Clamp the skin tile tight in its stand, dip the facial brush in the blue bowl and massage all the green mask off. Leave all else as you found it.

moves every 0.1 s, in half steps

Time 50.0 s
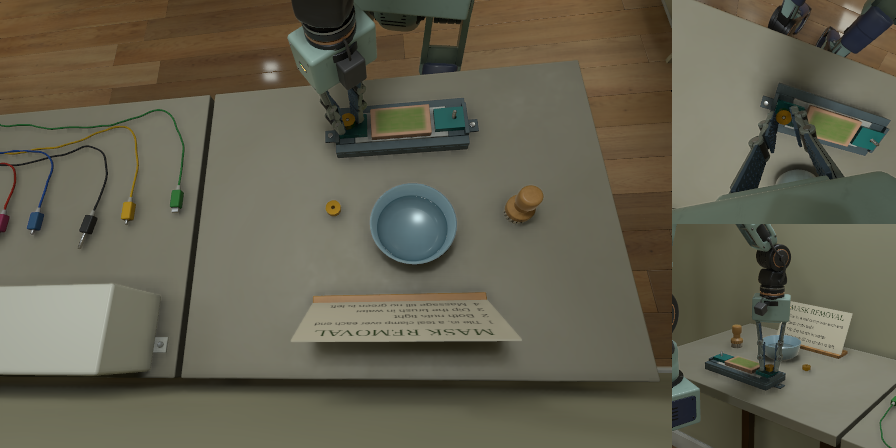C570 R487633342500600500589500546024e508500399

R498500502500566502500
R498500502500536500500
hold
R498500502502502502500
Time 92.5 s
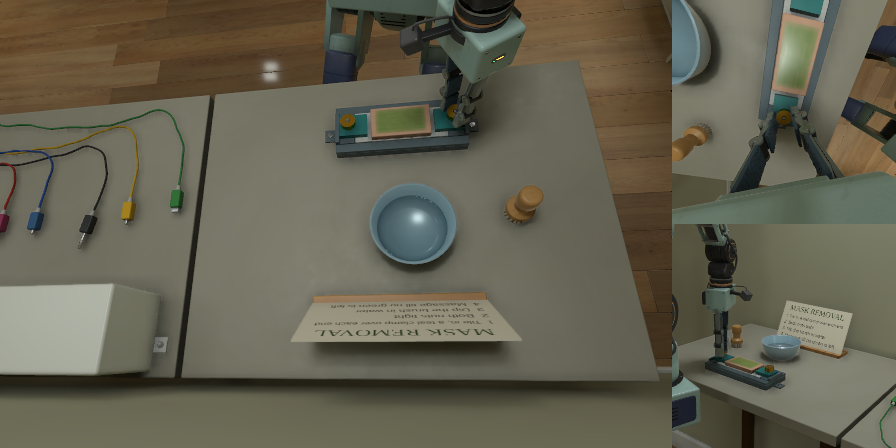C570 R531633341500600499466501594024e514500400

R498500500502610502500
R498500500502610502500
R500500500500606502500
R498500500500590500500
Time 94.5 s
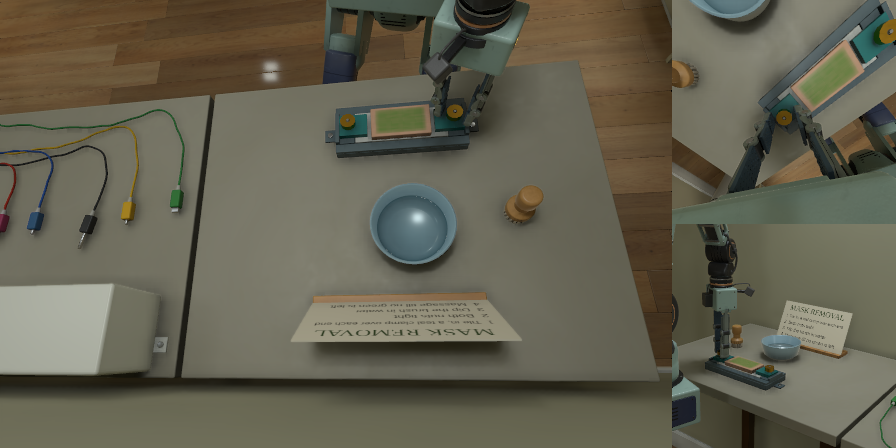C570 R531633341500600500407500536036e512500399

R500500500502392498500
R500500500502392498500
R500500500500392500500
R500500502500392500500
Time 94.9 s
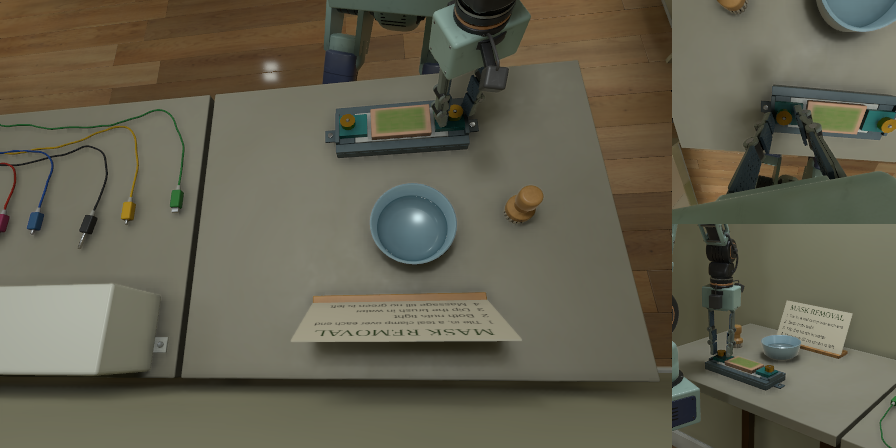C570 R531633341500600500410500457036e511500398

R500500500500392500500
R500500498500392498500
R500500500500392498500
R498500500500392500500
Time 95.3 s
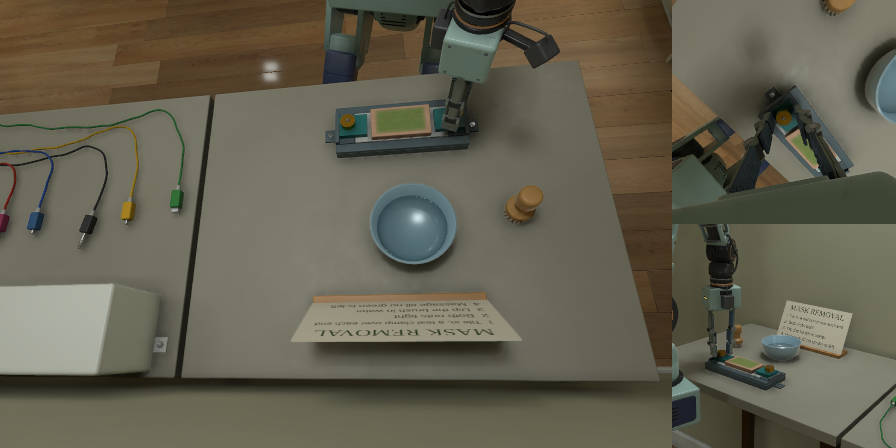C570 R531633341500600500469500405036e509500398

R500500500500392500500
R500500500500394500500
R500500500500392498500
R500500502500390498500
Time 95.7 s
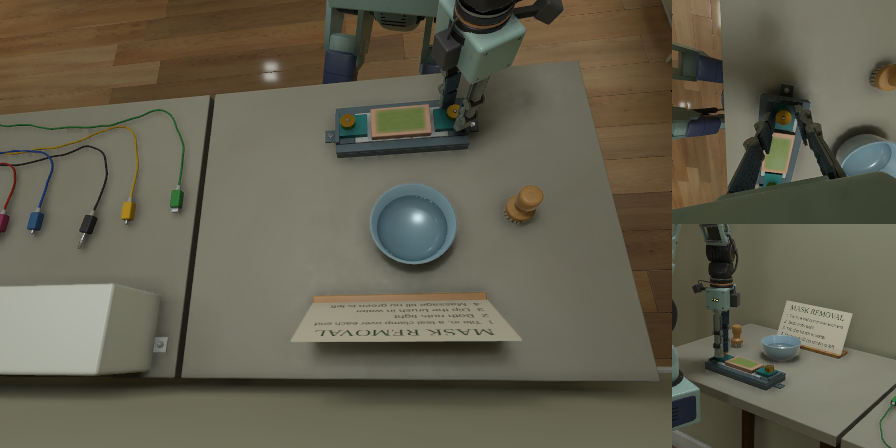C570 R531633341500600500539500408036e507501397

R500500500500394500500
R500500500500398500500
R500500500500414498500
R500500500500438500480
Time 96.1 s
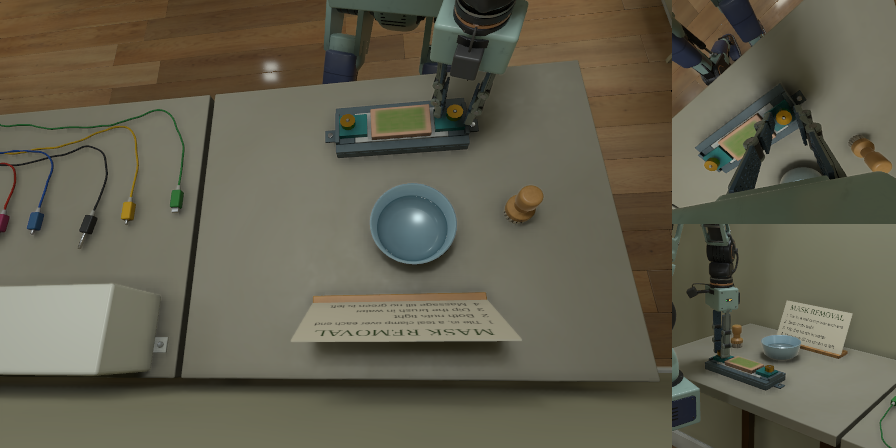C570 R531633341500600500595500470036e504501396

R500500500500490500500
R500500500500540500500
R500500500500576500500
R500500500500598500500
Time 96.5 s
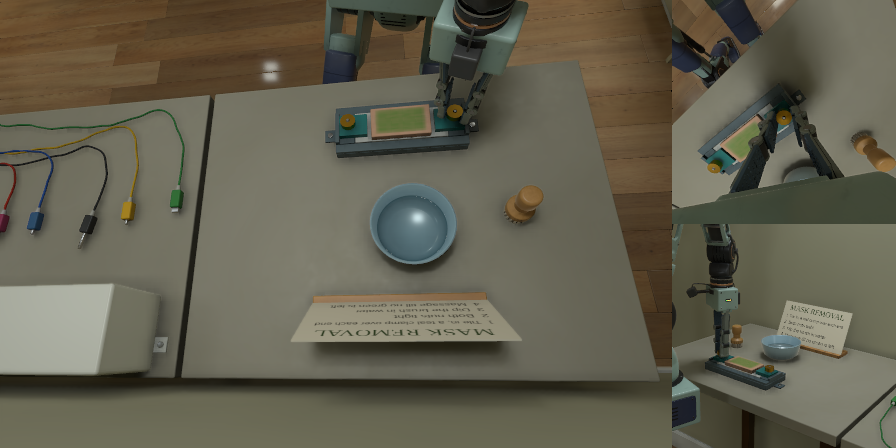C570 R531633341500600500587500451025e505501397

R500500500500606502500
R500500500500608502500
R500500500500608500500
R500500500500608500500
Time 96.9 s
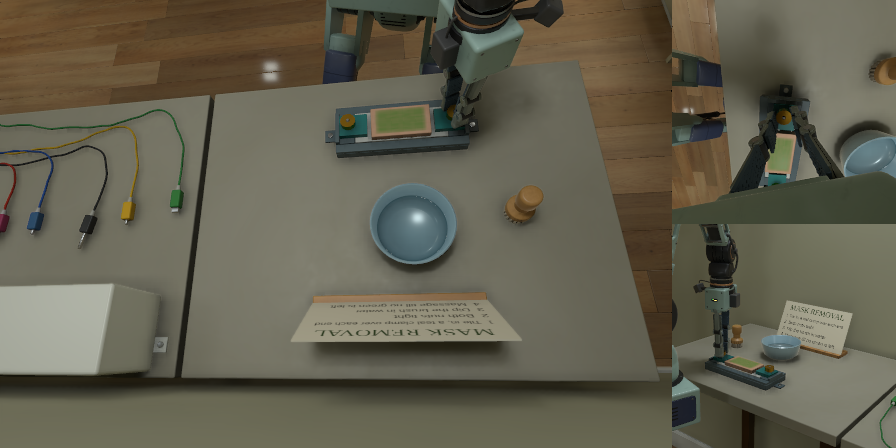C570 R531633341500600500524500403024e507500398

R500500500500608502500
R500500500500608502500
R500500500500608500500
R500500500500608500500
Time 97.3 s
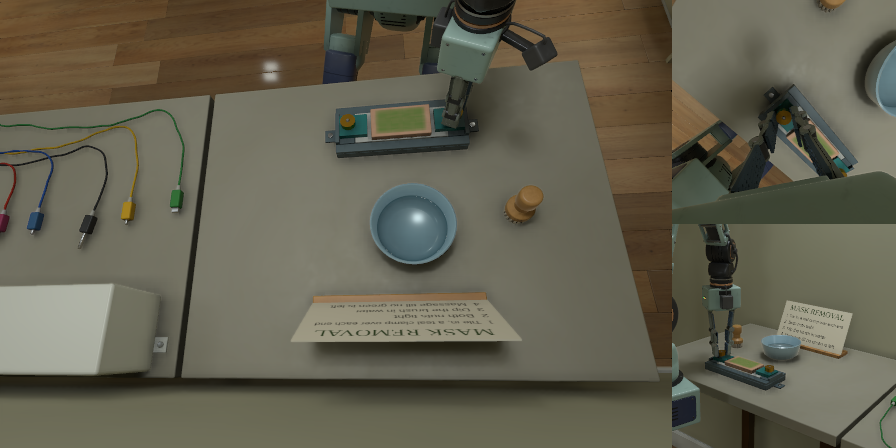C570 R531633341500600500455500411024e509500398

R500500500500608500500
R500500500500606502500
R500500500500608502500
R500500500500608502500
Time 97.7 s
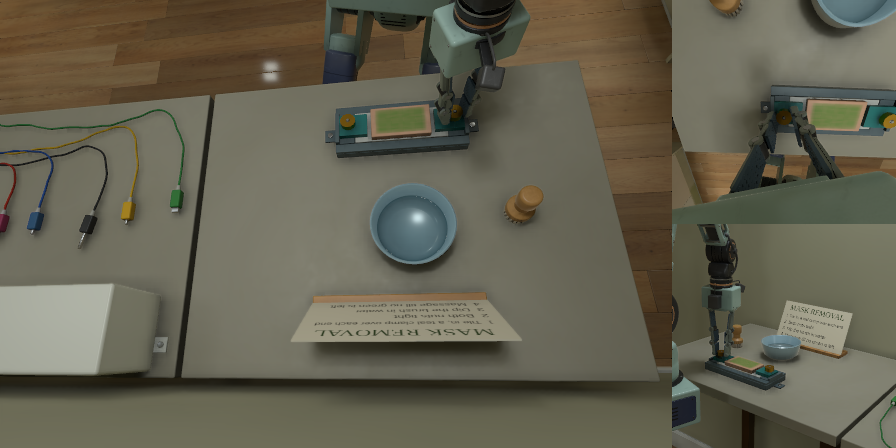C570 R531633342500600500402500481024e511500398

R500500500500608502500
R500500498500608502500
R500500498500608502500
R500500498500608502500
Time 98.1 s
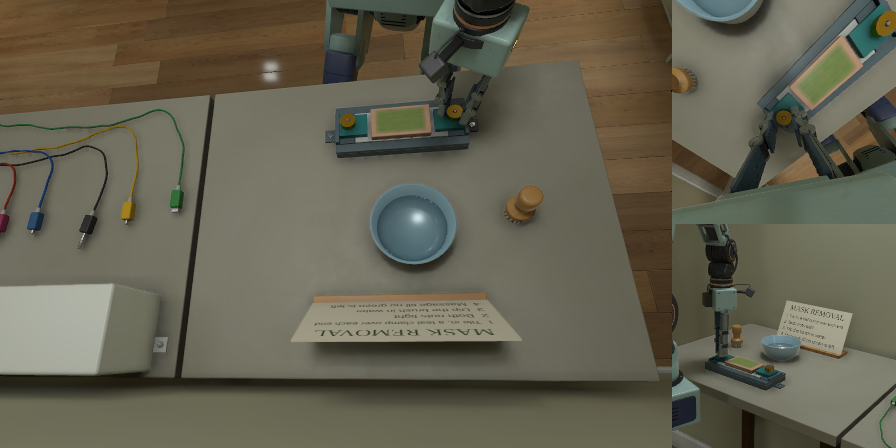C570 R531634341500600500420500559024e513500399

R500500500500608502500
R498500500500608502500
R498500500500606502500
R498500500500608502500
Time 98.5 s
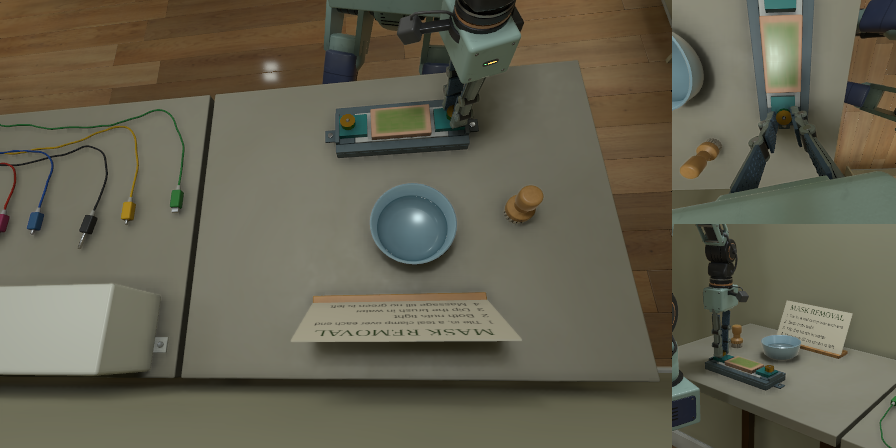C570 R531634341500600500488500599024e514500399

R498500500500608502500
R498500500500604502500
R498500500500586502500
R498500500500564502500
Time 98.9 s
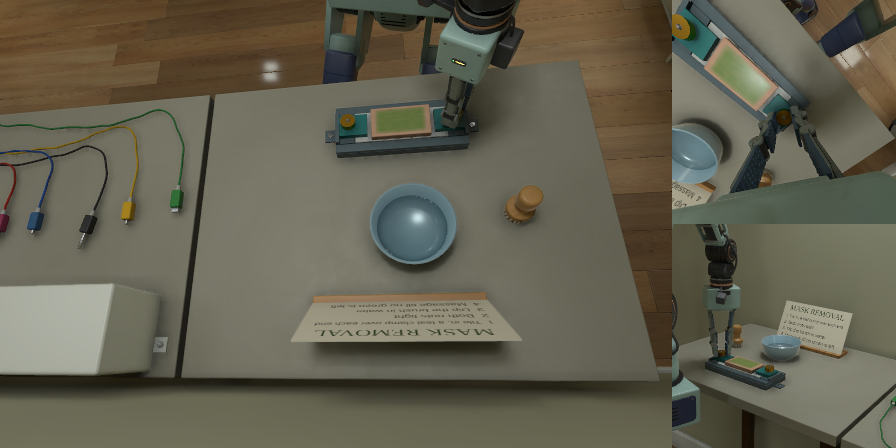C570 R531634341500600500559500581024e516500400

R498500500500536500500
hold
R498500500500502502500
hold
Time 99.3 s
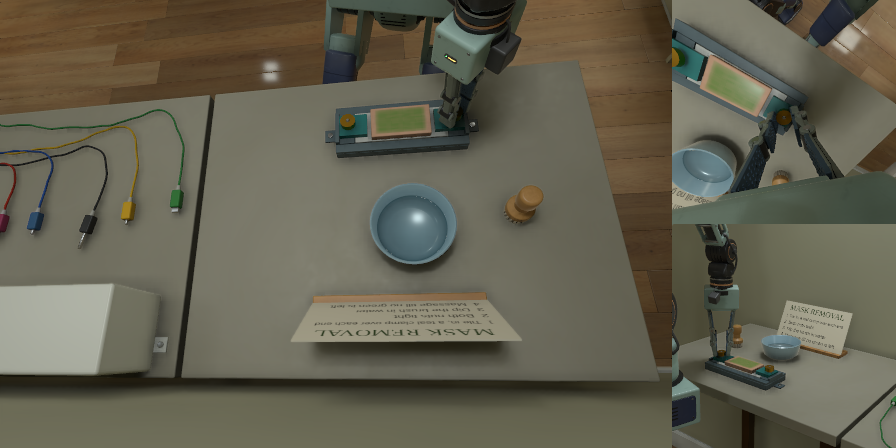C570 R531634341500600500571500570024e516500400

hold
R498500500500474500512
R498500500500446500500
R500500500500418500500
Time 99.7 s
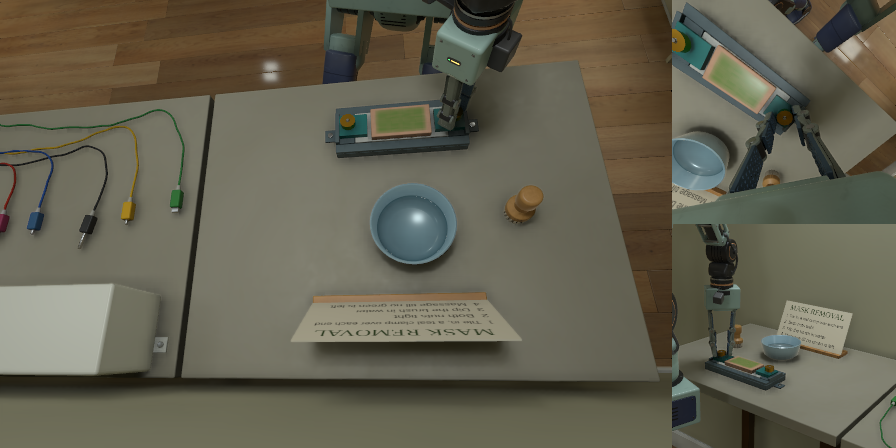C570 R531634341500600500562500579031e516500399

R502500500500400500500
R500500500500392500500
R500500500500392498500
R500500500500392498500
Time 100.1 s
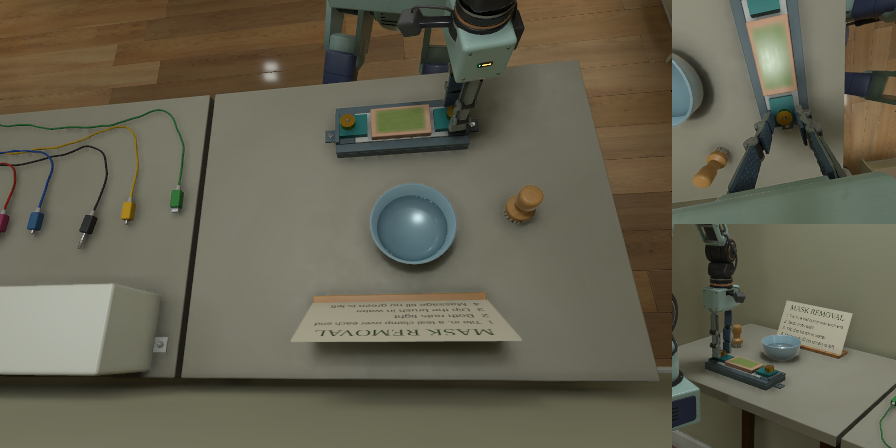C570 R531634341500600500482500598036e514500399

R500500500500390500500
R500500500500390500500
R500500500502392500500
R500500500502392500500
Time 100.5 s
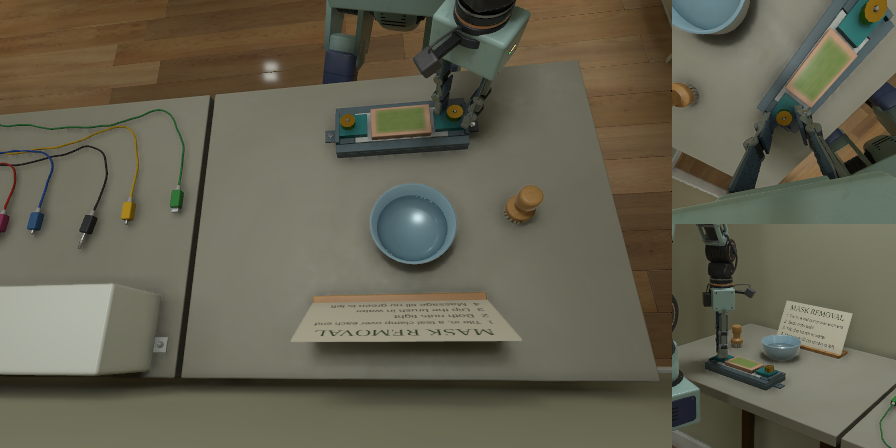C570 R531634341500600500421500562036e513500399

R500500500500392498500
R500500502500392498500
R500500500500392498500
R502500500500392500500
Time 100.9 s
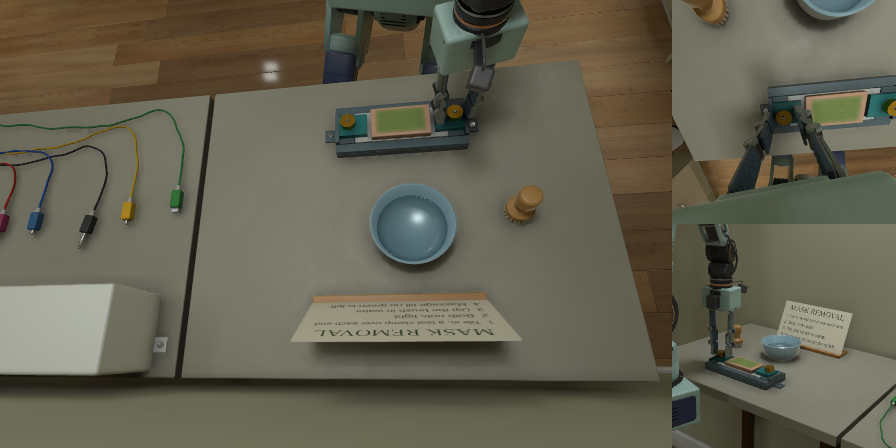C570 R531634342500600500401500484036e511500398

R500500500500392500500
R500500500500392500500
R500500500500390500500
R500500500500390500500
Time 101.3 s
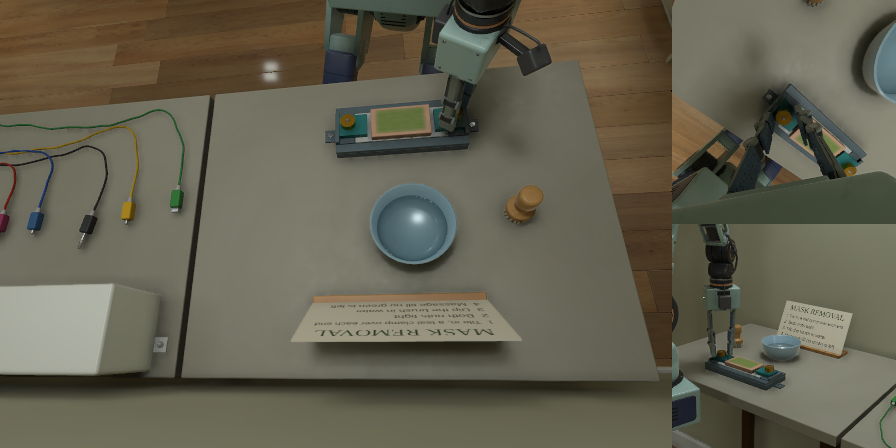C570 R531634341500600500453500412036e509500398

R500500500500390498500
R500500500500390498500
R500500500500392500500
R500500500500392500500
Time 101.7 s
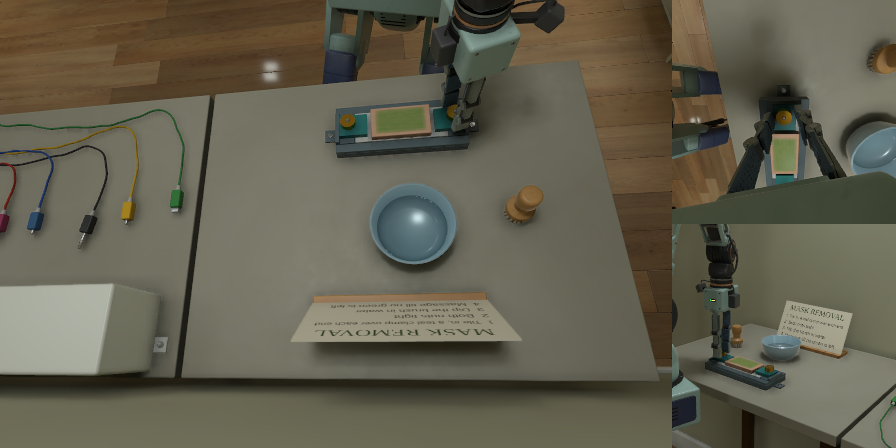C570 R531634342500600500534500406036e507501397

R500500500500392500500
R500500500500390500500
R500500500500394500500
R500500500500412500500
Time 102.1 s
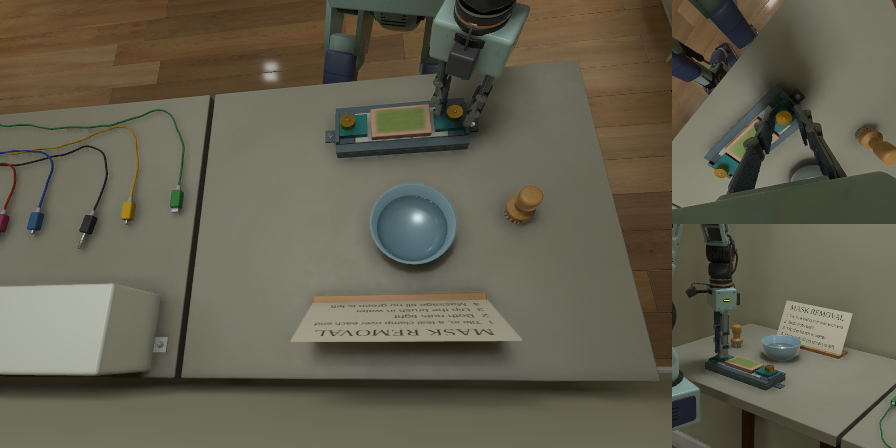C570 R531634341500600500591500459036e505501396

R500500500500438500480
R500500500500490498500
R498500500500538500500
R500500500500576500500
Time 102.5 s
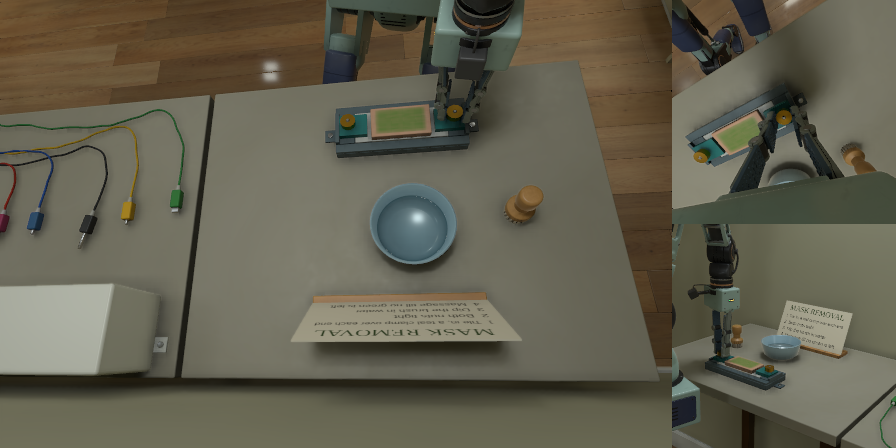C570 R531634341500600500596500472025e504501396

R500500500500598500500
R500500500500606500500
R500500500500608502500
R500500500500608502500
